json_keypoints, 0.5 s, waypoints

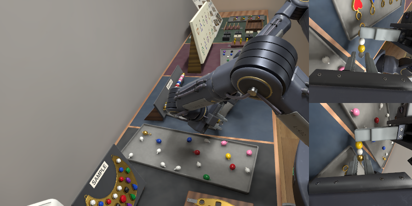R 469 12 892, 36 61 -71, 36 61 71, 15. L 421 49 893, -36 -61 -71, -36 -61 71, 23. Base. Camera 205 719 1440, 49 -69 -53, -85 -50 -14
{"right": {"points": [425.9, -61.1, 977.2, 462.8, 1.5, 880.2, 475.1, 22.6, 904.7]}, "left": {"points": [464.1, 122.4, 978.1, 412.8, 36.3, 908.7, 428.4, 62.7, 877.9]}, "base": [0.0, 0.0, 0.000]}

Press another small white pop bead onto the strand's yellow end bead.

{"right": {"points": [425.5, -61.0, 977.5, 464.9, 6.0, 885.5, 472.2, 18.1, 899.7]}, "left": {"points": [461.4, 131.0, 983.5, 410.5, 44.8, 913.8, 426.1, 71.4, 883.1]}, "base": [-0.2, 0.4, 0.000]}
